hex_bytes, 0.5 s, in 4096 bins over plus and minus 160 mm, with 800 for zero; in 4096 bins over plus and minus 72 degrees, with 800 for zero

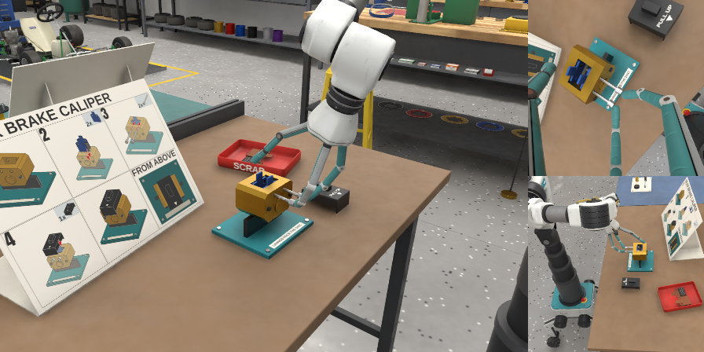R 76 420 770, -27 94 20, 75 34 -56, 86, tips 0 -114 192, 15 9 200, -15 8 199. Base. Camera 527, 1 44 90, 100 -2 0

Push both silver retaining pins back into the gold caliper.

80576C82D80080080081780080080081080980080480180E800800800
